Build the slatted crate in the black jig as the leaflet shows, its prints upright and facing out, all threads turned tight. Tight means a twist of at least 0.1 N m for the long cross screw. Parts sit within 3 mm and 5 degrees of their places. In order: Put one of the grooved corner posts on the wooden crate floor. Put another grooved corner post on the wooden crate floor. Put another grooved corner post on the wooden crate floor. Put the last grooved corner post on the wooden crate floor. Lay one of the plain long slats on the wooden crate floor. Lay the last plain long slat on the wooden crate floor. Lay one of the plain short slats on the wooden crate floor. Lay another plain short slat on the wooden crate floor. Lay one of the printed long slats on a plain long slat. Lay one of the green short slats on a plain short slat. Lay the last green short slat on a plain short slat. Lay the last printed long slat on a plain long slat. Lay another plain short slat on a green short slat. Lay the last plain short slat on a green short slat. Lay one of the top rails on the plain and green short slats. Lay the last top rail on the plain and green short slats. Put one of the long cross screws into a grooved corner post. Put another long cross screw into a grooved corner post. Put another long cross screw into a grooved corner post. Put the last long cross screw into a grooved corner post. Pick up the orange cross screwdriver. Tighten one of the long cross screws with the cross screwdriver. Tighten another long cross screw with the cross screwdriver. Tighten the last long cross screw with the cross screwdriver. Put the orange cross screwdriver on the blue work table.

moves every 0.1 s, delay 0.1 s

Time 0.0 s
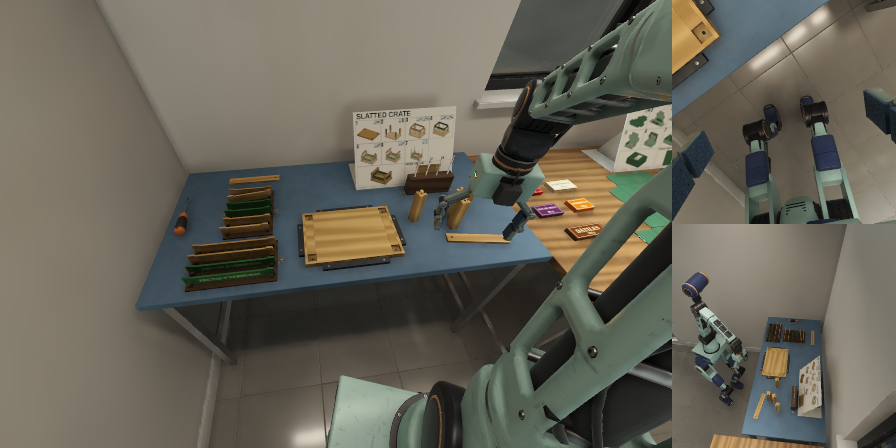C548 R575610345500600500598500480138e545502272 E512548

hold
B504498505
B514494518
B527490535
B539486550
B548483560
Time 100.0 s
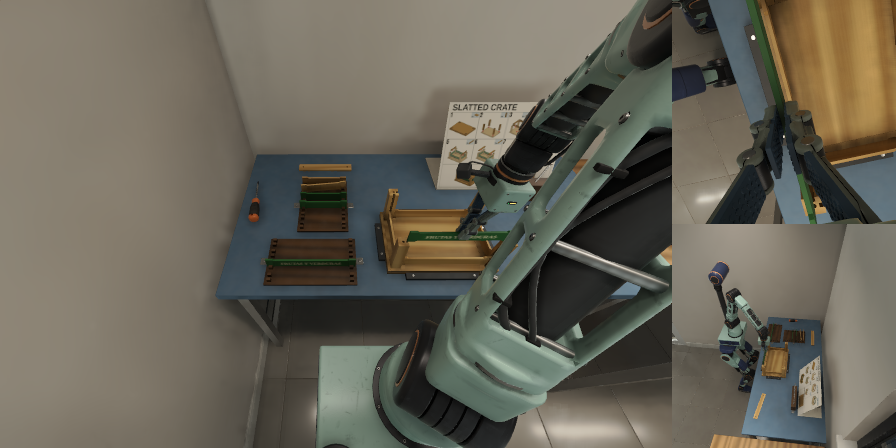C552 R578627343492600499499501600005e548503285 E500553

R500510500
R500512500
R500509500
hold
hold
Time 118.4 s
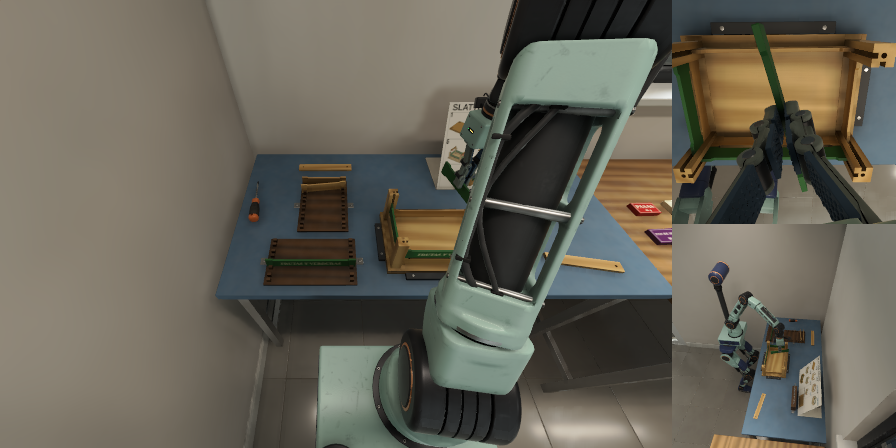C552 R585615376500600500597500523005e542511307 E500553

R551505482500514499500
R550508482500512500500
R542514485500508500500
R532519489500504499500
R517519494
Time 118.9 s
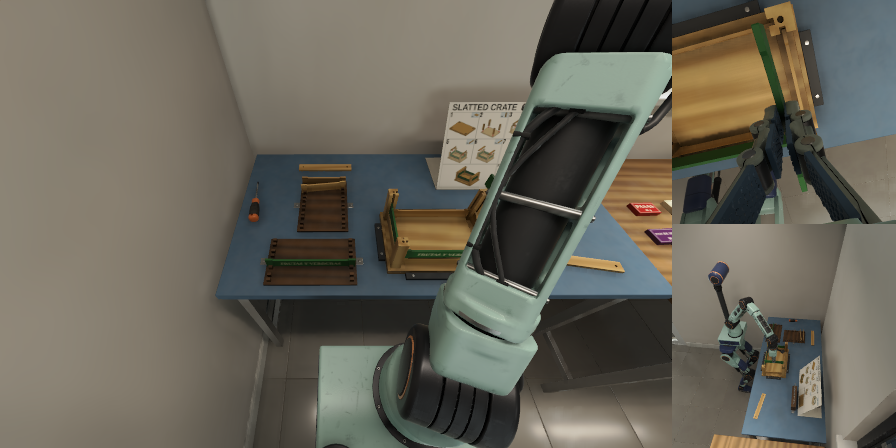C552 R610620367500600500600500502005e553515310 E500553

R505516498
R500509500
hold
hold
R499502500
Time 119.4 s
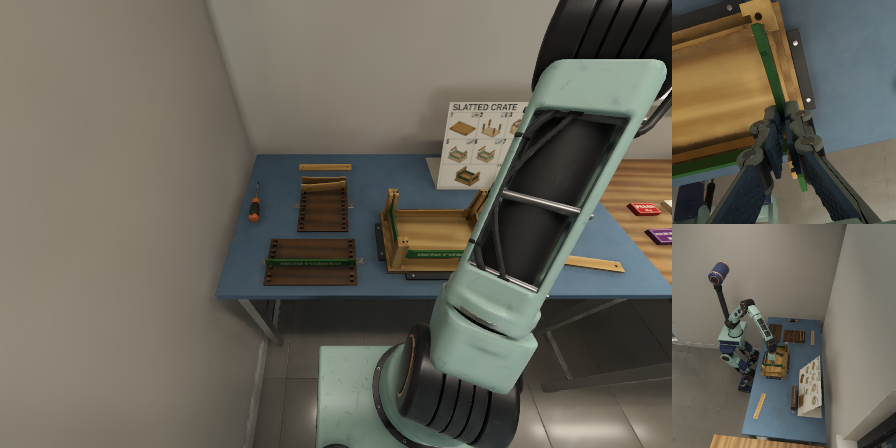C552 R613626366501600500600499502005e556518312 E500553

R499505501
R499506501500501499500
R500506500
R500509499500500500500
R500513499
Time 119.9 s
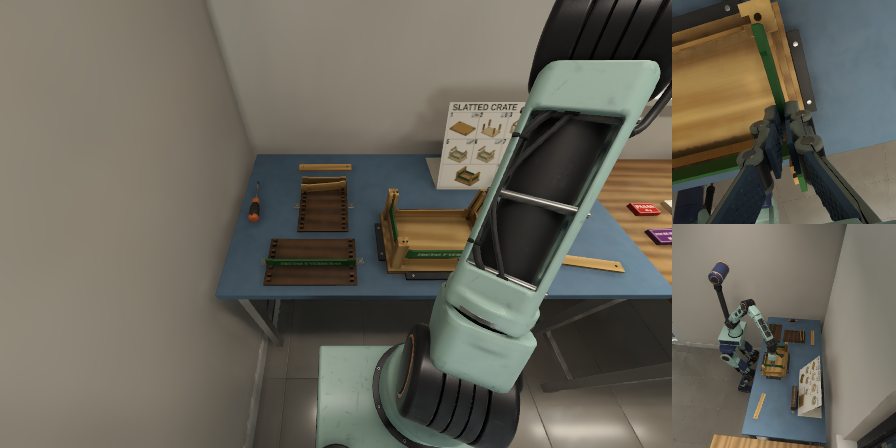C552 R613629366501600500600499501005e555518313 E500553

R500510500
R500503500
hold
hold
R500509500
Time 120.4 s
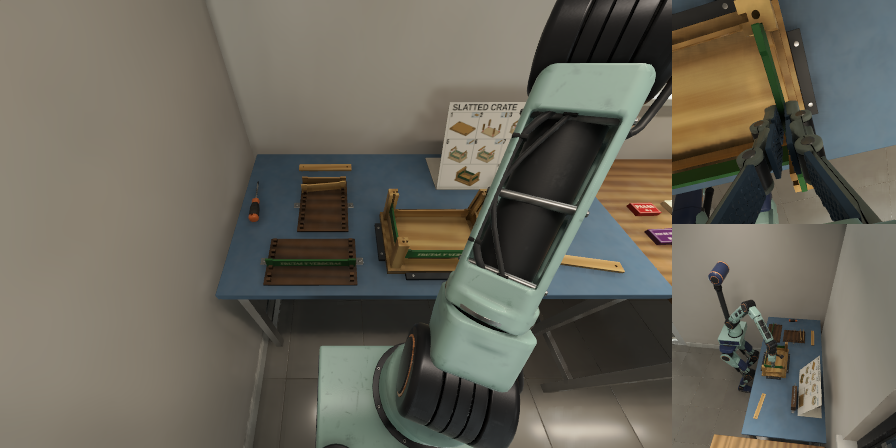C552 R613632366501600500600499501005e556519314 E500553

R500519500
R500528500
R500531500499500500500
R500528500e503513513
R500522500
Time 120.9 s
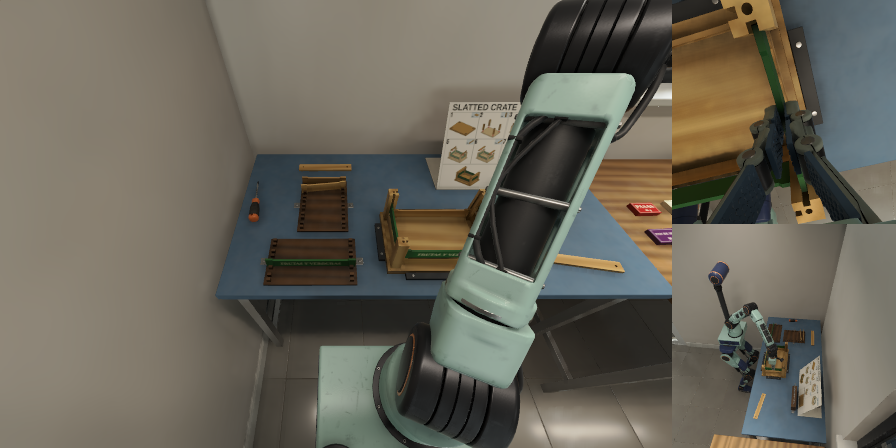C552 R613644366501600498600499501005e559523318 E500553

R500511500
R500503500
hold
hold
hold
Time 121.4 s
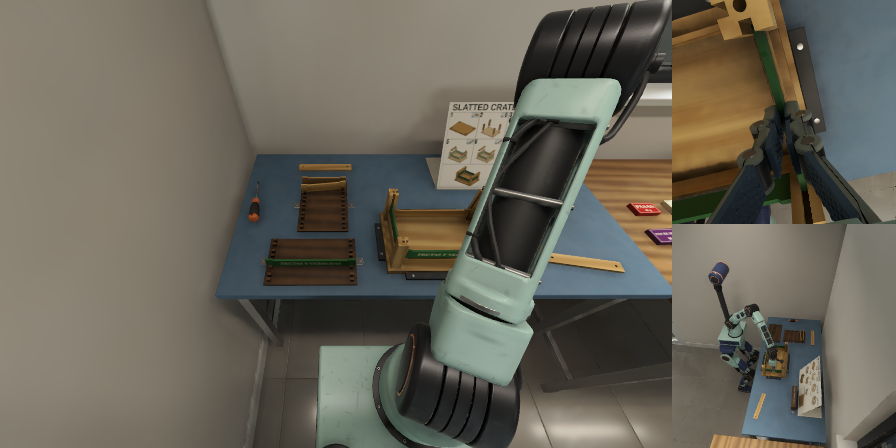C552 R613648366501600499600499501005e559526320 E500553

R500500500499500500514
hold
R500501500500500500500
hold
R500496500
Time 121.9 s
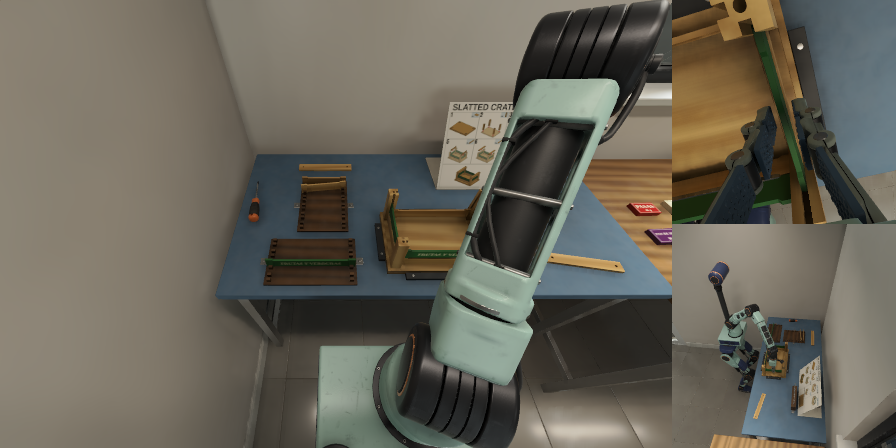C552 R613648366501600499600499501020e559526321 E500553

R500486500
R497474500500499500503
R489463499500498500500
R477459496500495500500
R464466493500490500500
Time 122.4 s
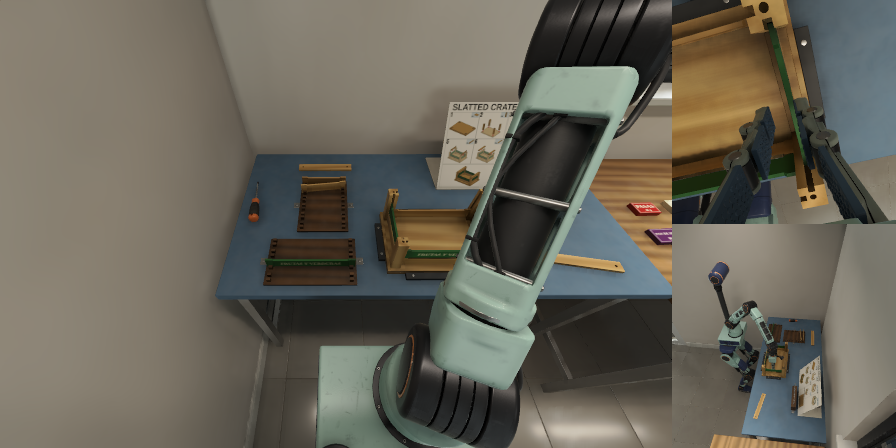C552 R609636366501600499600499504023e556521316 E500553

R455477492499487500500
R451486492499485501500
R450492492500484501500
R449496491500482501500
R449499491499481500500
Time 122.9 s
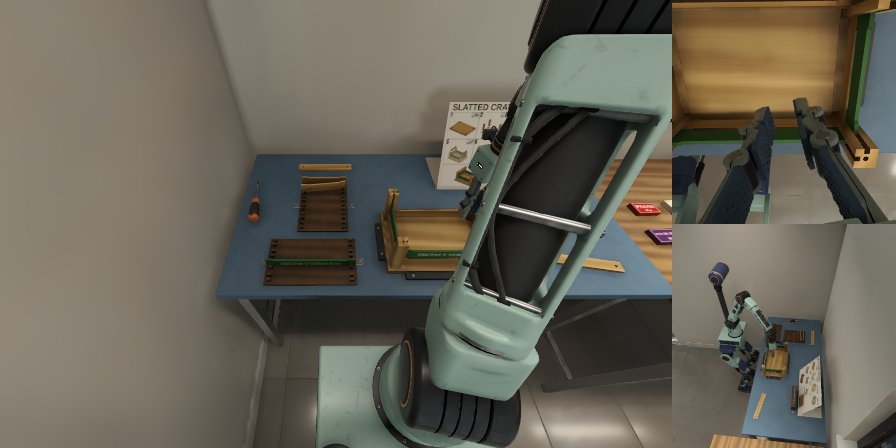C552 R585626361501600500596499530023e544509302 E500553

R450500492499481500500
R450501492500481501500
R450501491500481501500
R450501491499481501500
R451502492499482501500
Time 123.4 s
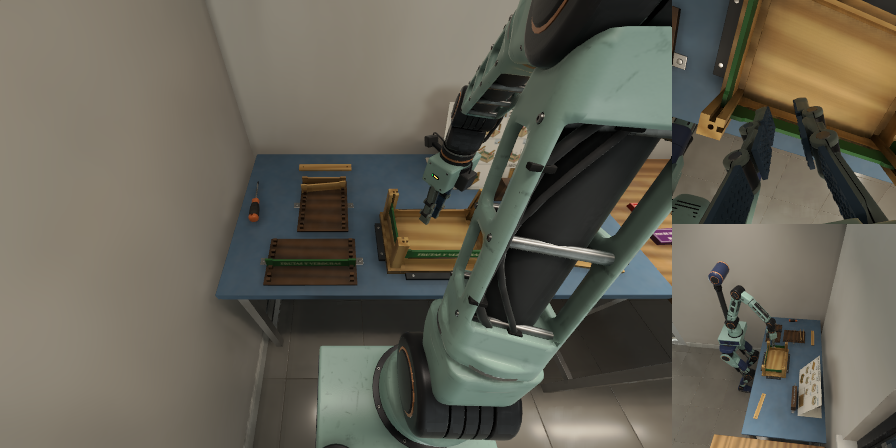C552 R557626356502600500579498562023e536503290 E500553

R451503492500482501500
R451503491500481501500
R451503491499481501500
R450504492499481501500
R450505492500481501500
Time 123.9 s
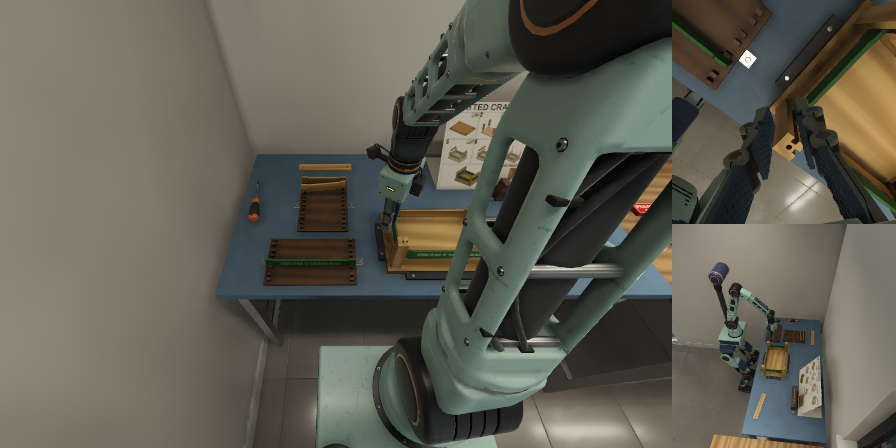C552 R531628352501600500552499585023e531501285 E500553

R450506491500481501500
R452508491500482501500
R452510492500482501500
R451512492500483501500
R450515492500484501500
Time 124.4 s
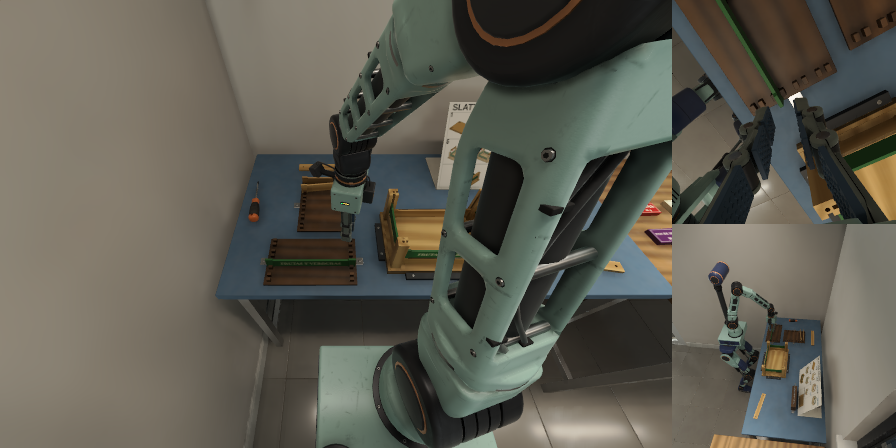C552 R504632347501600501520499598023e526502286 E500553

R451520491500486501500e478508516
R456526492500490501500e475511519
R466529494500493501500
R480527497500496501500
R493518499500498501500
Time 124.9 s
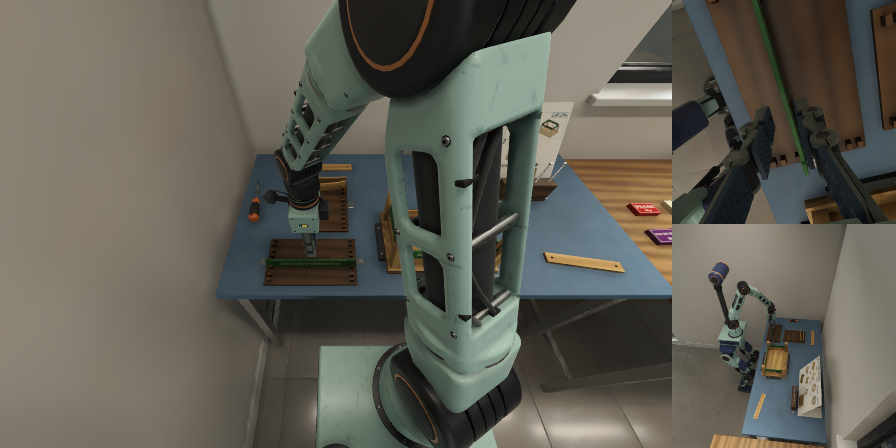C552 R481645343501600500500500600023e514507295 E500553

R498509499
hold
hold
hold
R500506501
R500514501
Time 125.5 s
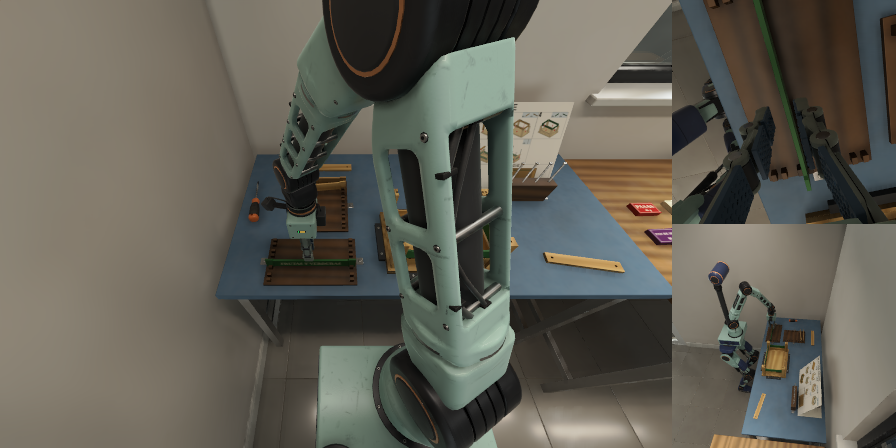C552 R480649343500600500499500600023e512509299 E500553

R500522501501500500500
R500524500
R500521499
R501515500
R501508500
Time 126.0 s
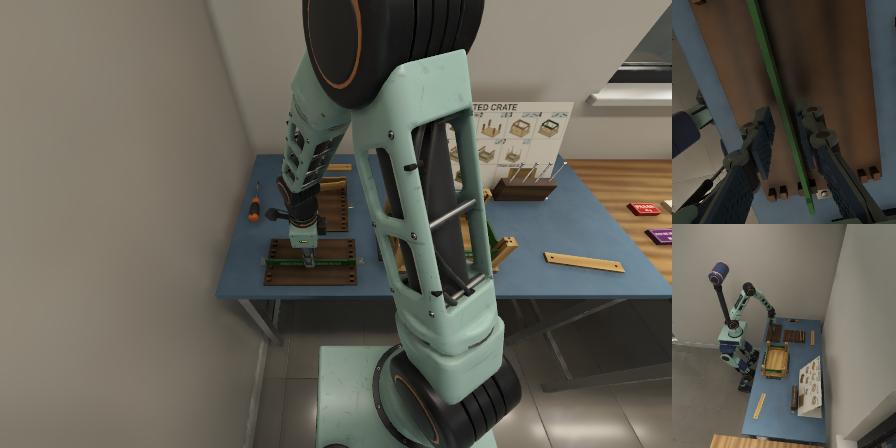C552 R480659343500600501499499600023e508514305 E500553

hold
hold
R499500501500500500477
hold
R500500500
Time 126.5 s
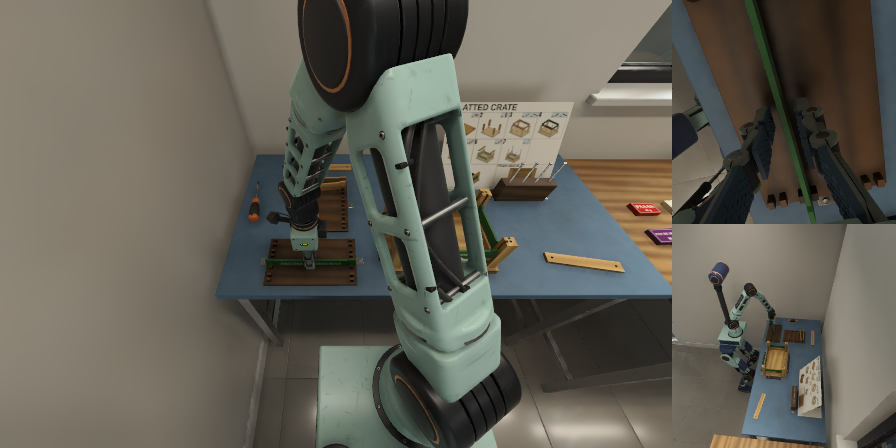C552 R480661343500600501499499600020e507515306 E500553

hold
hold
hold
hold
hold
R500491500
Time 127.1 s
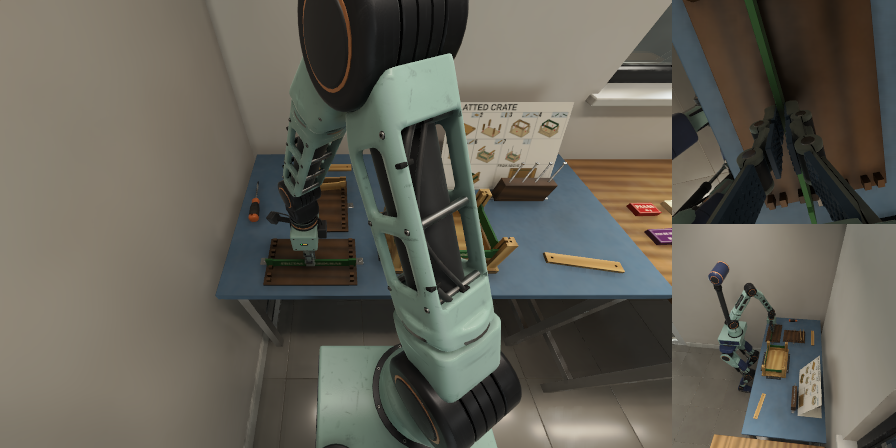C552 R480661343500600501499499600005e507515306 E500553

R500479500500501500500
R503466501500503500500
R507457503500507500500
R516455507499517500500
R524458512499526500500
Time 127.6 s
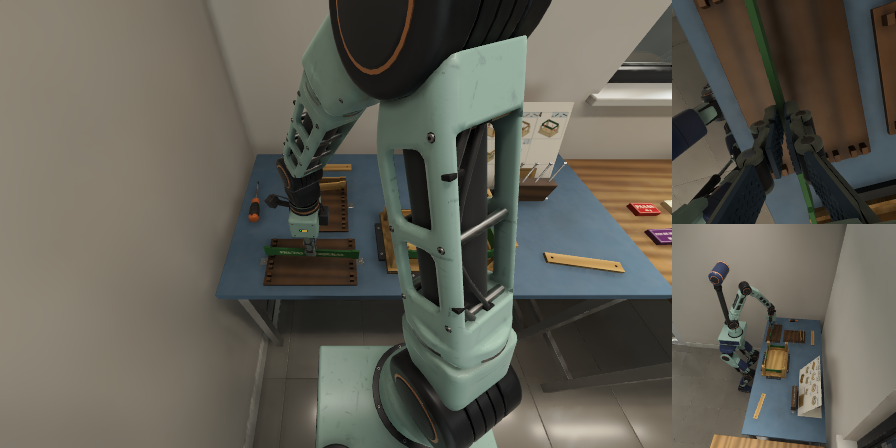C552 R482645344500600502507498600005e513509298 E500553

R527469513499528500500
R527479513499528500500
R529485513500530499500
R531486515500534499500
R533487516500536499500
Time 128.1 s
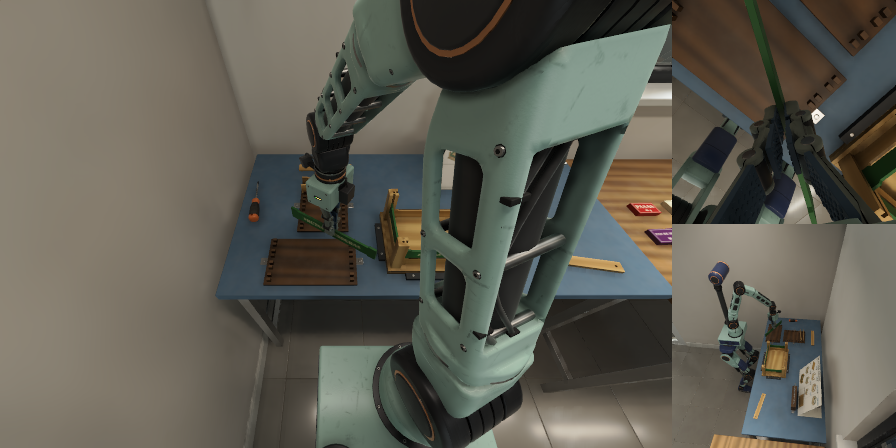C552 R498631351500600501558499581005e521503289 E500553

R535488516500537500500
R535491516500536500500
R536492516500537500500
R535494517500537499500
R535495517500537499500
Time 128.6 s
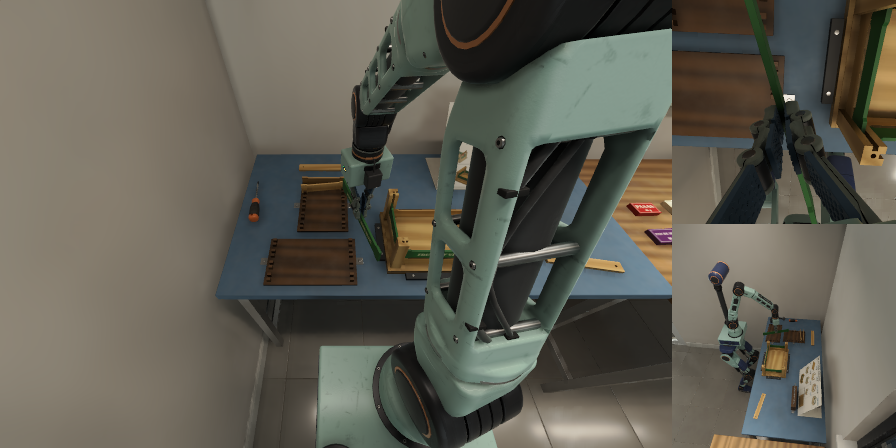C552 R516626360500600500597500525005e524503289 E500553

R536495517500537500500
R537496516500537500500
R536497516500536500500e498506513
R535498517500537499500
R535498518500537499500
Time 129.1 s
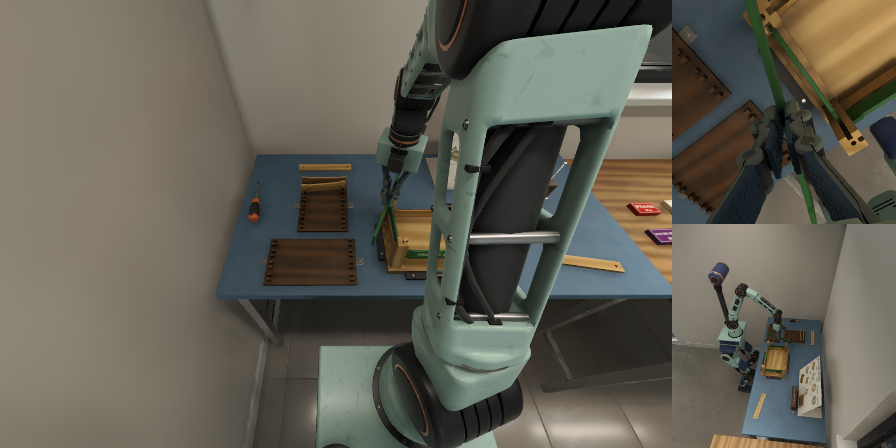C552 R536623369500600500590500457005e525505295 E500553

R537499517501537499500
R536499516501536500500
R536499516501536500500
R537500518500533499500
R538500518500530499500
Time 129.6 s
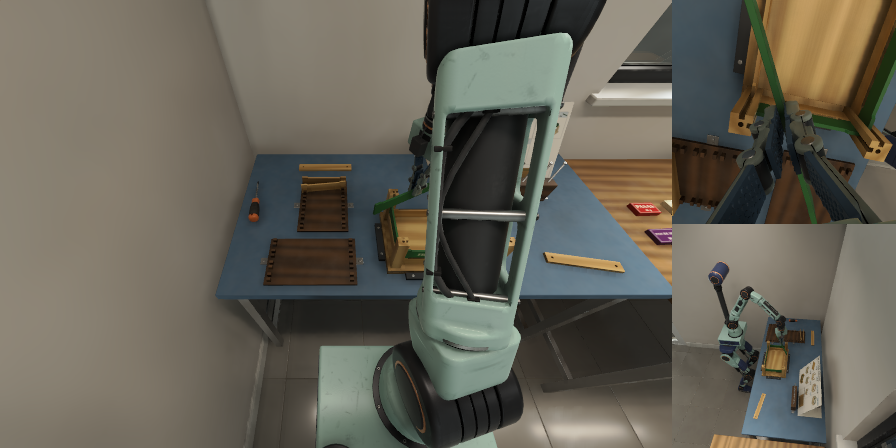C552 R555623378500600500542500409005e526510305 E500553

R543500520501528500500
R544500520501524500500
R536501516501515500500
R524502511501507499500
R512505505
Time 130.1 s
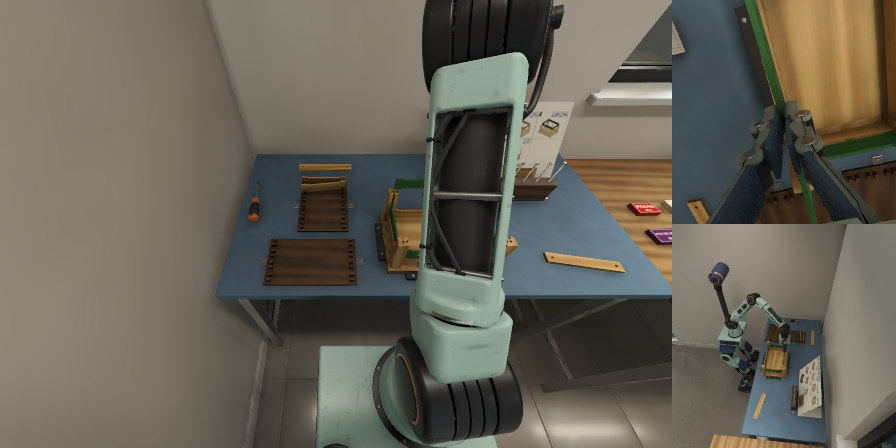C553 R576623387500600500502500400005e532519318 E500553

R503509502
R500508500500500500500
R500503500
hold
hold
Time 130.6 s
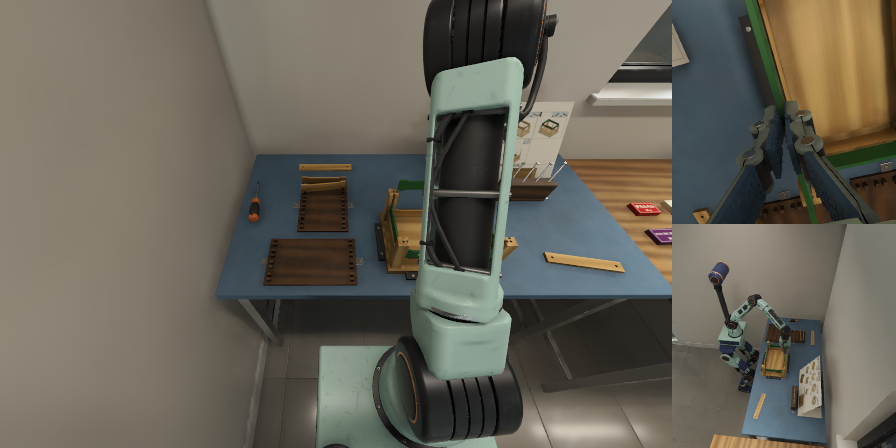C552 R578626388500600500501500400005e533522321 E500553

R499503500
R499505500
R500506500
R500506500
R500510499
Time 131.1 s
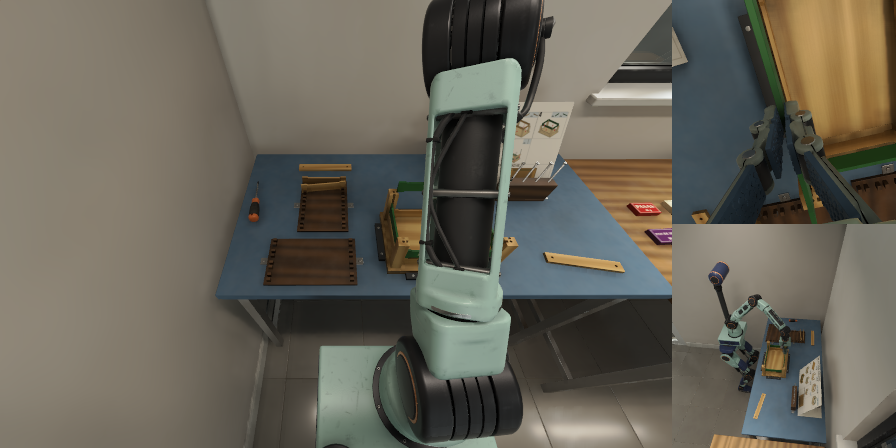C552 R578628389500600500501500400005e533522322 E500553

R500513499
R500509500
hold
hold
hold
hold
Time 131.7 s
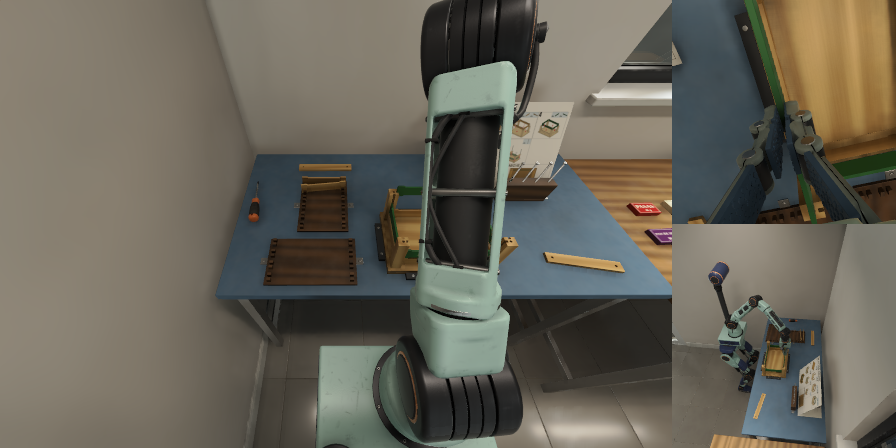C552 R578632388500600500501500400005e533523323 E500553

R500509500
R500519500
R500528501
R500531500
R500528500
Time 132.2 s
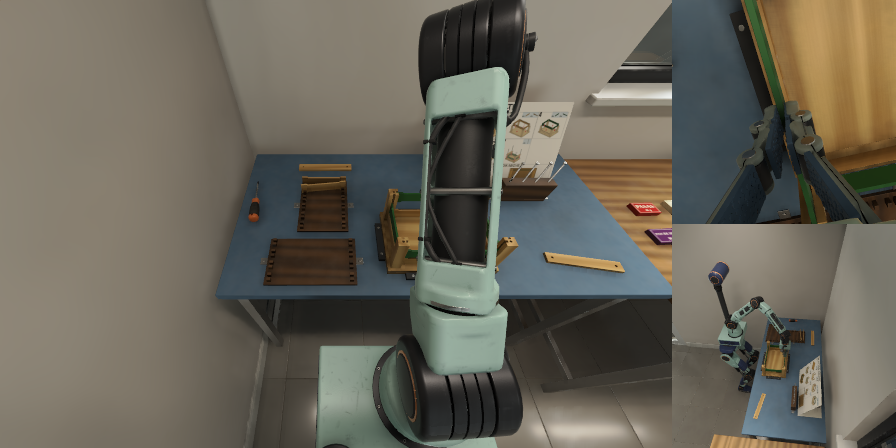C552 R578641389500600500501500400005e534526326 E500553

R500521500
R500511500
hold
hold
R500500500
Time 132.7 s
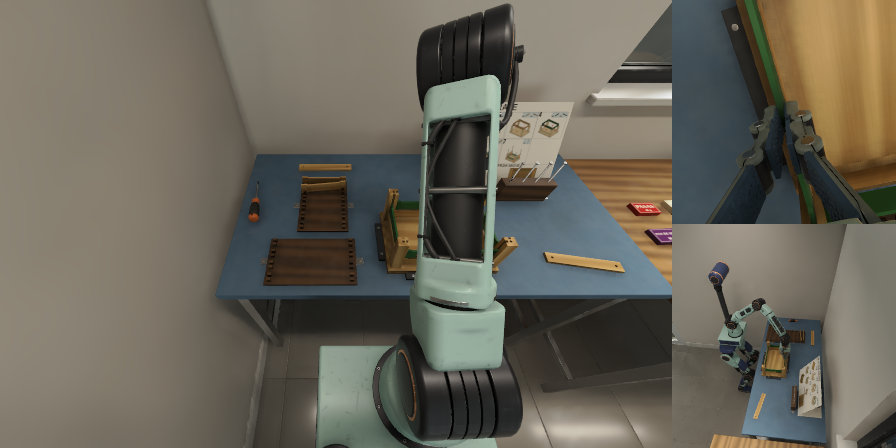C552 R577648389500600500501500400005e535530329 E500553

R500500500500500500514
hold
hold
hold
hold
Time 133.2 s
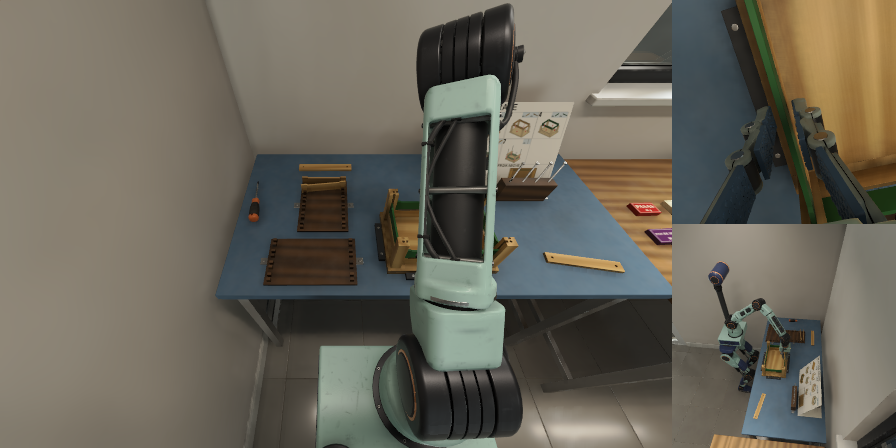C552 R577648388500600500501500400020e535530329 E500553

hold
R500496500
R500487500
R496476501
R489467504
R479464509
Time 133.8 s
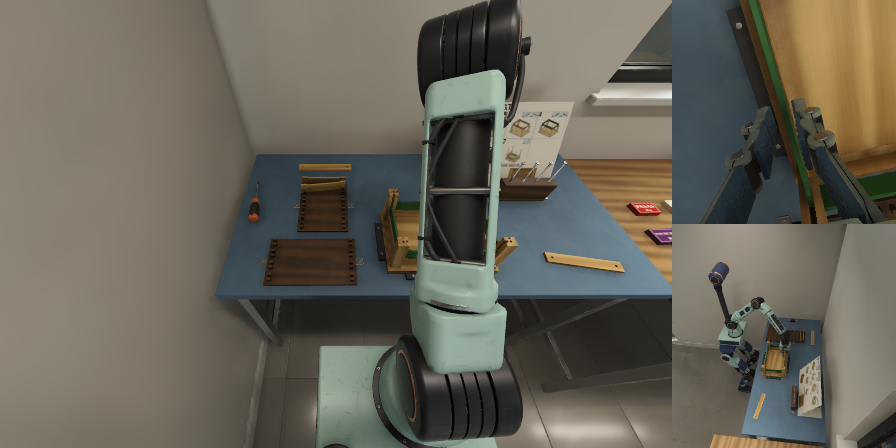C552 R576641389500600500501500400020e534527327 E500553

R467469513500499500500
R458478515500498500497
R453485518e476500498
R452490518500498500500
R452494518500498500500
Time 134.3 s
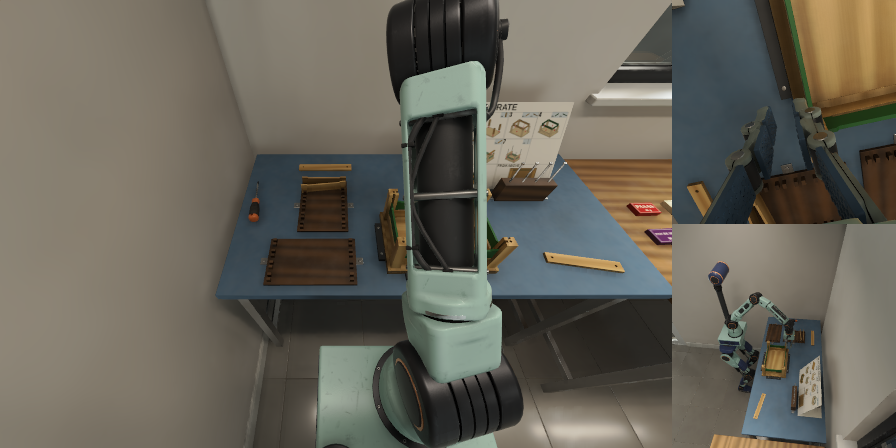C552 R556628397500600501503501400020e525523322 E500553

R452496518500498500500
R452498519
R452499519501498501500
R452500518501498501500
R451502518501498500500
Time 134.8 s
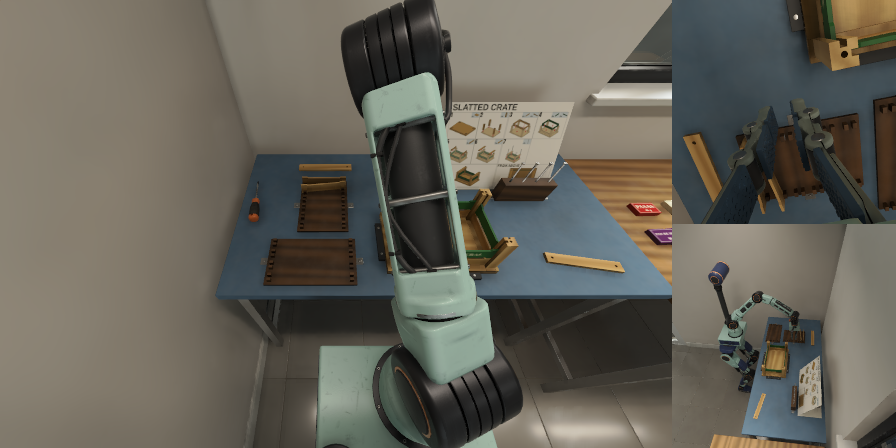C552 R530626406500600501507501400017e514527324 E500553

R451505519501498500500
R452507518501498501500
R453510518501498501500
R453514518501498500500
R456521517501498500500
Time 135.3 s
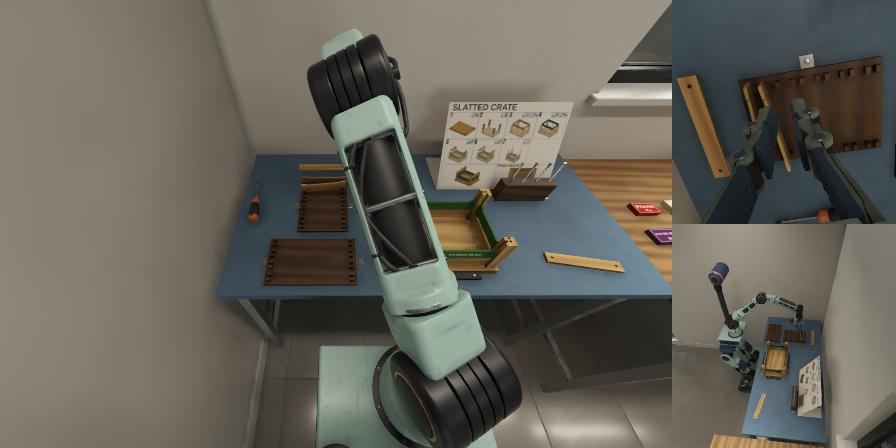C552 R504629416500600502510502401017e505537329 E500553

R461527515
R469534512
R479535508501499501500
R490529504
R497518502
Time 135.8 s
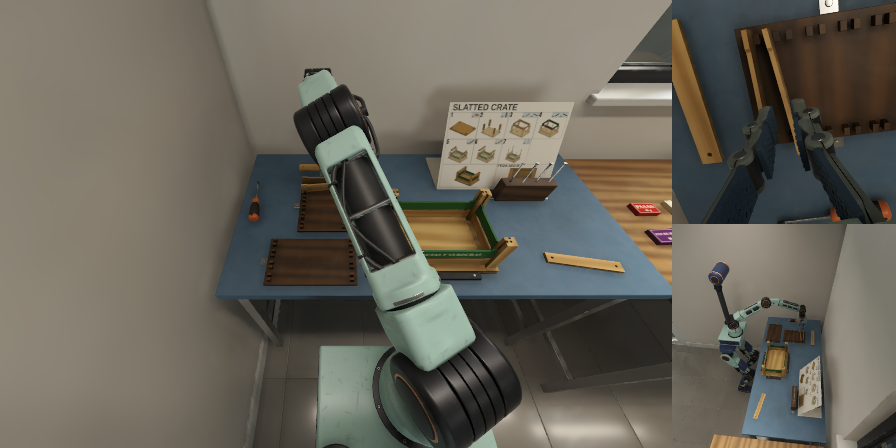C553 R487645422500600502513502401017e498553335 E500553

R500507501
hold
hold
hold
R500507500
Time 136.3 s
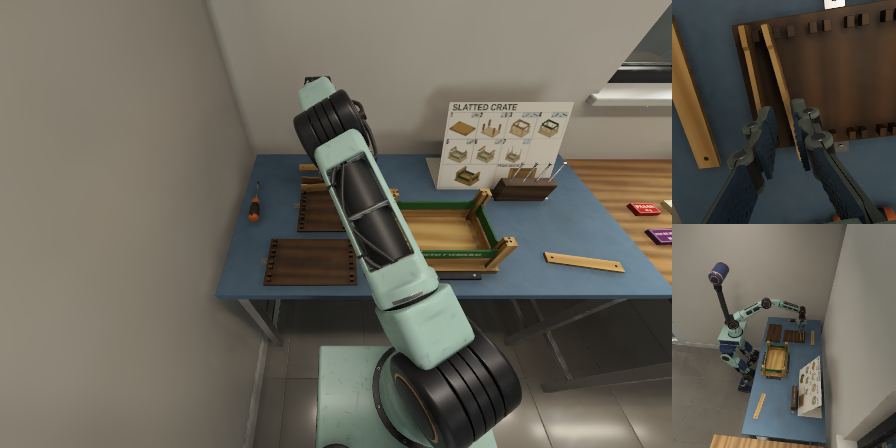C552 R487648422500600503513503401017e498555336 E500553

R501514500499500500500
R501522499
R501525500499500500500
R500522500
R500516500
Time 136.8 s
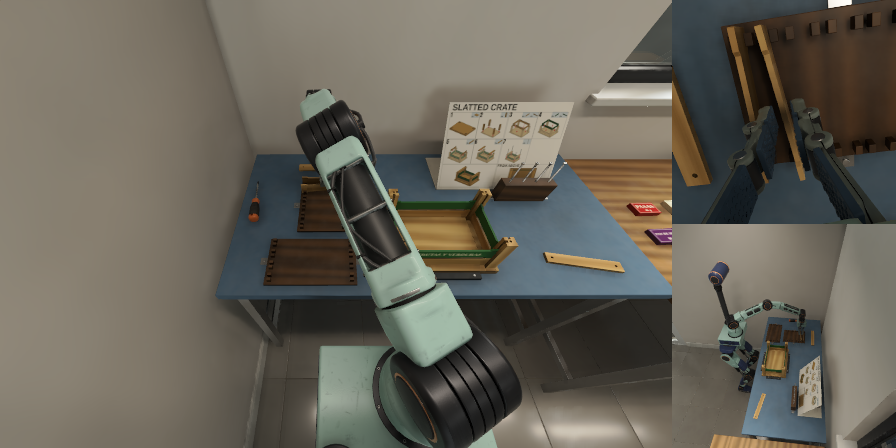C552 R487658422500600501513501401017e498560338 E500553

R499508500
hold
hold
R500500499500500500483
hold
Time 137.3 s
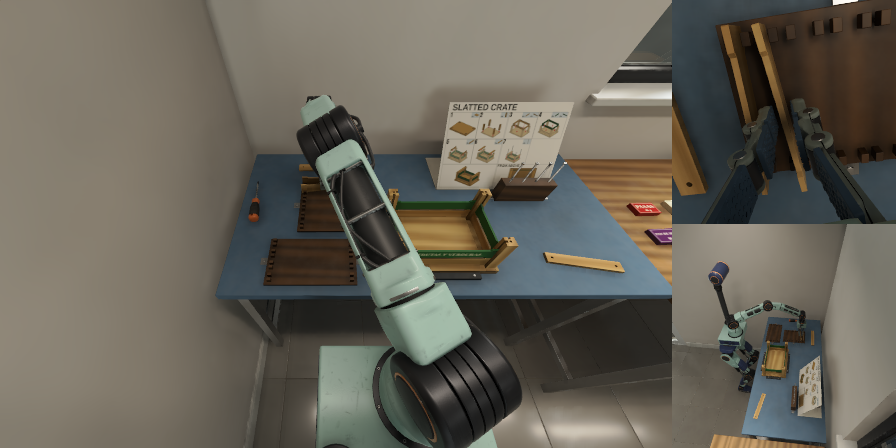C552 R487661422500600501513501401017e498562339 E500553

R500500500
hold
hold
hold
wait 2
R500490500
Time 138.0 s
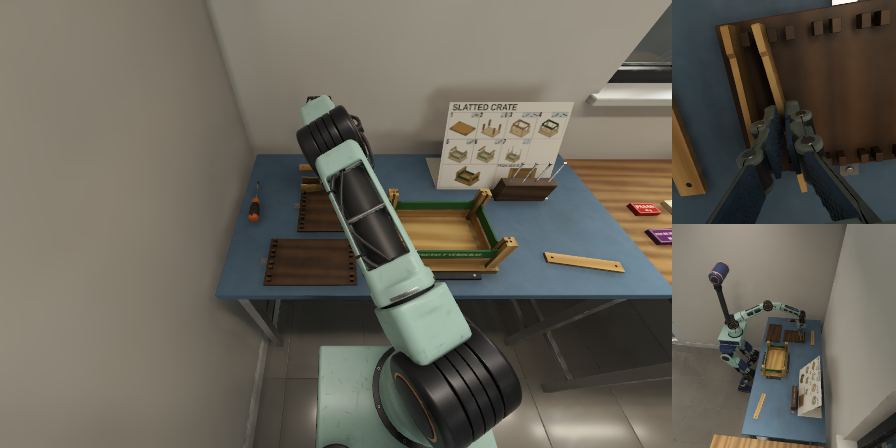C552 R487661422500600501513501401005e498562339 E500553

R500478500
R501461499500498500500
R504449497500495501500e502475491
R508450493500490500500e503470488
R510458489499485500500e506470487
